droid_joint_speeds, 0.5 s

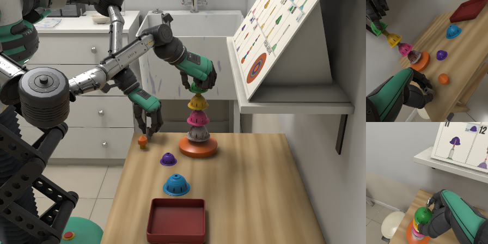R joints 68 31 -64 95 46 -63 69, 589 4 212, 0 44 -90, 100 -1 0, 31, tips 15 15 124, 15 78 125, 7 44 75, -10 40 66, -22 39 59. L joints 86 42 -117 117 23 -54 85, 428 63 33, 1 1 -100, -94 35 -1, 8, tips 15 -35 125, 24 -59 125, 6 -57 125, -10 -43 56, -22 -42 51. Torso joints 258. Base. Camera 590 -1102 653, -4 89 -45, 100 4 -1

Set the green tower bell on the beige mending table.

[0.00, 0.00, 0.00, 0.00, 0.00, 0.00, 0.00, 0.77, 0.000, 0.006, -0.001, 0.000, -0.008, 0.001, 0.000, 0.000, 0.000, 0.000, 0.000, 0.000, 0.000, 0.000, 0.000, -0.02, -0.01, 0.00, -0.02, -0.02, 0.01, 0.01, 0.89, -0.002, 0.027, 0.007, 0.003, -0.018, 0.004, 0.000, -0.012, 0.005, 0.000, 0.000, 0.000, 0.000, 0.000, 0.000, 0.000, 0.000, 0.000, 0.000]
